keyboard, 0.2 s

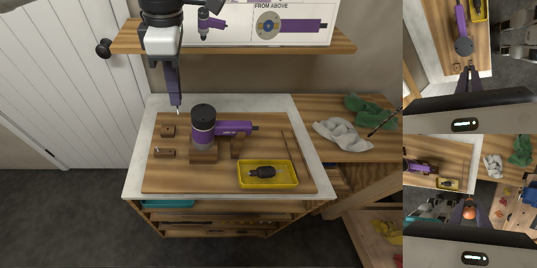R 374 173 257, 0 100 0, 100 0 0, 32. L -60 287 333, 0 100 0, -1 0 -100, 8. Base. Head 0 52. Camera 564, 0 79 62, 100 0 0

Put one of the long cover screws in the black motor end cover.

R> x32 L> d36 r8 s8 x8
